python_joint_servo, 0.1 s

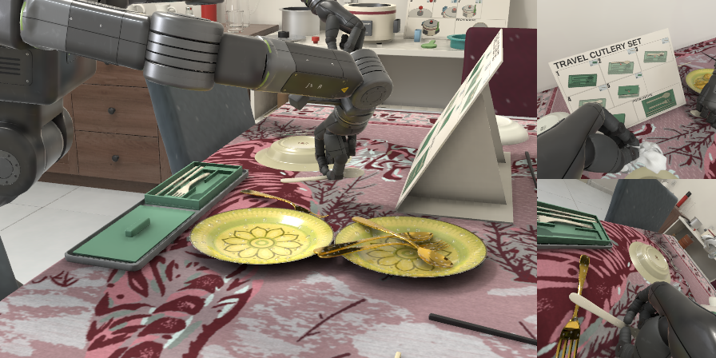R joints 88 28 -96 62 126 -70 -85, 547 -115 795, 0 0 -100, -30 95 0, 0, tips 18 35 107, 19 54 108, 6 45 64, -10 42 57, -22 41 52. L joints 93 50 -82 91 93 -52 31, 580 152 953, -13 -41 -90, -95 30 0, 0, tips 19 -40 125, 26 -51 126, 6 -43 123, -10 -43 56, -22 -42 51. Torso joints 228. Base. Camera 479 -1302 1197, -3 95 -32, 100 3 -1
right.servo_j([1.528, 0.490, -1.682, 1.078, 2.199, -1.218, -1.476])
right.gripper.move(0.000)
right.move_thumb(0.018, 0.035, 0.107)
right.move_index(0.019, 0.054, 0.108)
right.move_middle(0.006, 0.045, 0.064)
right.move_ring(-0.010, 0.042, 0.057)
right.move_little(-0.022, 0.041, 0.052)
left.servo_j([1.617, 0.864, -1.423, 1.589, 1.622, -0.912, 0.541])
left.gripper.move(0.000)
left.move_thumb(0.019, -0.040, 0.125)
left.move_index(0.026, -0.051, 0.126)
left.move_middle(0.006, -0.043, 0.123)
left.move_ring(-0.010, -0.043, 0.056)
left.move_little(-0.022, -0.042, 0.051)
torso.move(0.228)
base.move(0.000, 0.000, 0.000)

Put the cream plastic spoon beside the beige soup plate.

right.servo_j([1.520, 0.412, -1.669, 1.032, 2.192, -1.305, -1.567])
right.move_thumb(0.019, 0.041, 0.103)
right.move_index(0.020, 0.051, 0.106)
right.move_little(-0.021, 0.040, 0.053)
left.move_thumb(0.016, -0.052, 0.121)
left.move_index(0.022, -0.043, 0.123)
left.move_little(-0.021, -0.041, 0.051)
